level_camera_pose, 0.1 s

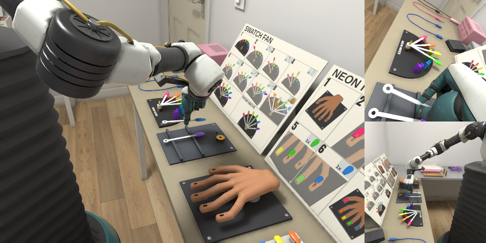R 10 446 718, -11 99 5, -6 -6 100, 0, tips 15 38 124, 16 55 126, 6 44 65, -10 42 58, -21 41 52. Base. Camera 1299, 0 54 84, 100 0 0
R502611429489599505494494600000t500500500i500500500m500500500r500500500l500500500 B500500500

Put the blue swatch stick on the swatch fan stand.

R499611444491599508513493599000t501509497i501491497l501499500
